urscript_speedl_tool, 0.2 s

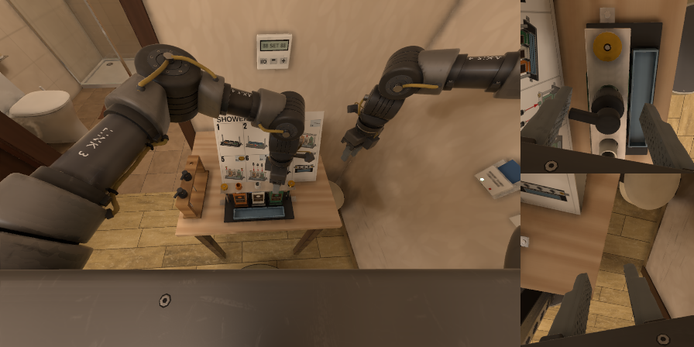R 313 486 404, 0 100 0, 88 0 48, 34. L 61 544 331, 0 100 0, -18 0 -98, 69. Base. Head 0 56. Camera 1496, 0 83 56, 100 0 0

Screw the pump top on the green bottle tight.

speedl(in_tool([0.000, 0.000, 0.000, 0.00, 0.00, 0.00]), a=5) # right
rq_move(177) # right
speedl(in_tool([0.001, 0.001, -0.002, 0.00, 0.00, -2.07]), a=5) # left
rq_move(96) # left
set_base([0.000, 0.000, 0.00])
set_head([0.00, 0.00])
